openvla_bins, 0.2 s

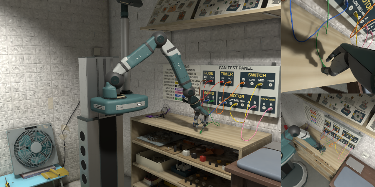R 370 205 1569, -13 99 8, 97 11 19, 13, tips 15 27 124, 15 66 125, 7 44 74. Base. Camera 457, -1 -99 -14

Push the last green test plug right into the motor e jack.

132 128 123 139 150 123 35 128 128 128 128 128 128 128 128 128 128 128 128
